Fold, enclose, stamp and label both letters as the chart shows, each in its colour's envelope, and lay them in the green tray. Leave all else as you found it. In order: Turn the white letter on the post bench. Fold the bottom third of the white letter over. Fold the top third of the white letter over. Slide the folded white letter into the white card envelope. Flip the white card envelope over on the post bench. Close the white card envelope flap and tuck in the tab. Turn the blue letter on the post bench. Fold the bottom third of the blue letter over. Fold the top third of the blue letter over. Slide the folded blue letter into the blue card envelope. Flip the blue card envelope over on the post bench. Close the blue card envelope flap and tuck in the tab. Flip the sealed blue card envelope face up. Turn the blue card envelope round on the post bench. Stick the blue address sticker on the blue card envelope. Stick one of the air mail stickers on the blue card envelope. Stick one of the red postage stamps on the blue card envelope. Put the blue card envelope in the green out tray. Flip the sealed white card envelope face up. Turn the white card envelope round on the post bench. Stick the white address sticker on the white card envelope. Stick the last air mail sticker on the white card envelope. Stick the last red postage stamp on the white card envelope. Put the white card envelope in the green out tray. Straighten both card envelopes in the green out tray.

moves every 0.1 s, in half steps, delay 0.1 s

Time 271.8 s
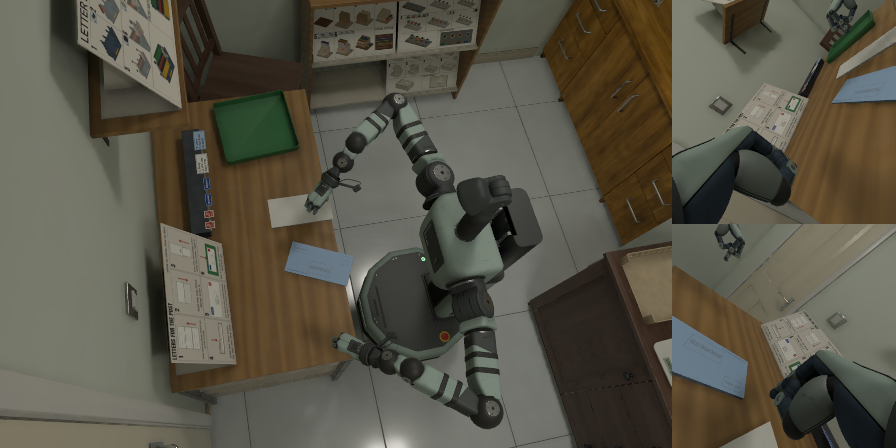C568 R513906429479594474440466427000t518537568i515538604m505536563r492533556e578871516 L537904323469594515585534460000t521462570i514458605m505463563r492467558e633865271

R496510487500494500500 L505504521500502500500t498501498i500501500
R492522474500488500500 L506508541500504500500i500501500
R484536461500482500500 L506512566498504500500
R479546452500478500500 L507514584498506500500i500501500
R478550446500474502500 L510516593500508498500
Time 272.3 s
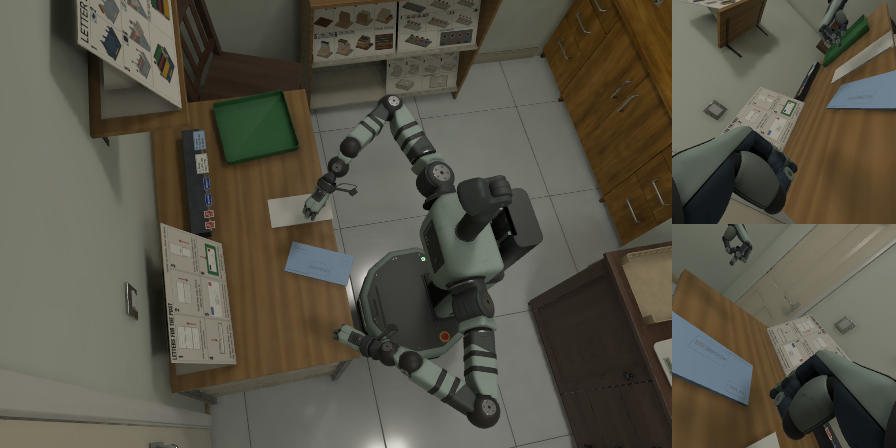C568 R511911423481594473447467422000t518537568i515538604m505536563r492533556e573871513 L538906331470594515584534458000t518463568i514459605m505463563r492466555e629862272

R477554440498472502500 L511518597500508498500
R475554439498472502500 L513518597498508500500
R477552442500472500500 L511516597500508500500
R480548446500474500500 L511516597500508500500e407470548
R483540453500478502500 L511516597500508500500e403472560
